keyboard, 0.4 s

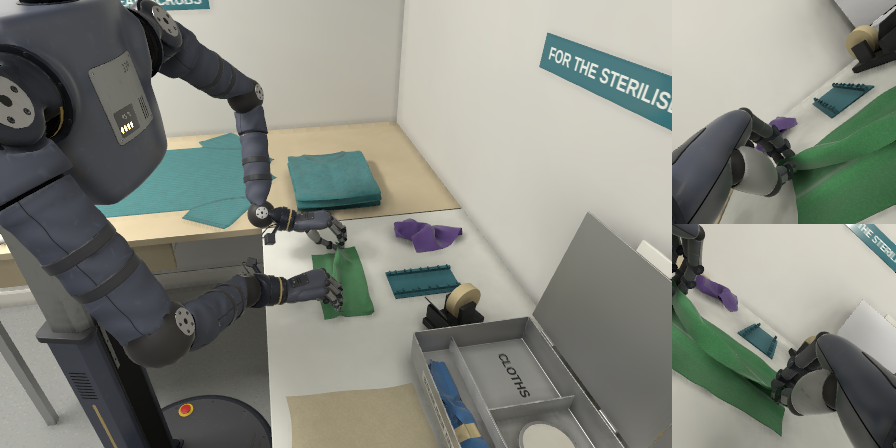R -14 724 766, 56 81 18, 77 -59 25, 0, tips 14 39 125, 21 50 125, 4 49 126, -12 47 122, -27 48 109. L -3 722 969, 58 81 1, -81 58 -2, 1, tips 16 -41 123, 21 -56 124, 4 -57 125, -13 -52 122, -28 -54 109. Base. Camera 1611, -1 56 83, 100 1 0

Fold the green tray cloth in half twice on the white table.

R> d1 r2 s1 L> d1 r1 j2 x1
